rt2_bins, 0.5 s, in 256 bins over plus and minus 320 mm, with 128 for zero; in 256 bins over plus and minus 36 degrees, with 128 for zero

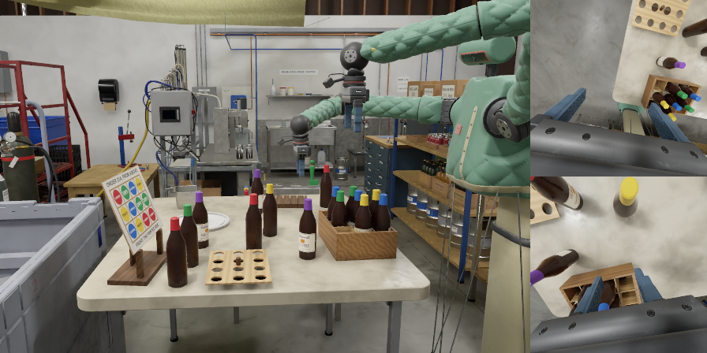R 819 -104 301, -1 0 -100, 4 -100 -1, 55. L 726 419 546, 0 0 -100, 0 -100 0, 110. Base. Camera 1054 1752 667, -4 -98 -20, -100 4 -1

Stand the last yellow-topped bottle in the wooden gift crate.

0 174 113 119 128 128 128 128 128 128 128 128 128 128 0 128 128 128
